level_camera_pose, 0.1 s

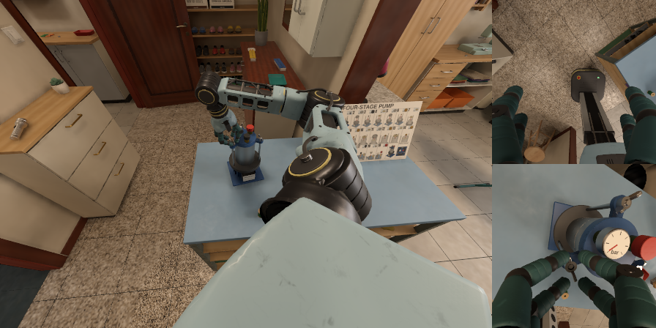R -56 434 493, 20 97 16, 86 -25 43, 9, tips 19 -12 130, 19 12 131, -19 13 131, -19 -13 131. L -424 136 -17, 0 100 0, 55 0 83, 112, tips 19 66 131, 19 -66 131, -19 -66 131, -19 66 131. Base. Head -57 50. Camera 696, 0 77 64, 100 0 0
R486608373520597516586475543009t500500500i500500500m500500500r500500500 L394534246500600500555500583112t500500500i500500500m500500500r500500500 B500500500 E500500

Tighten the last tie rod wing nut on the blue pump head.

R486605373521596517562474574007t500502499i500499500
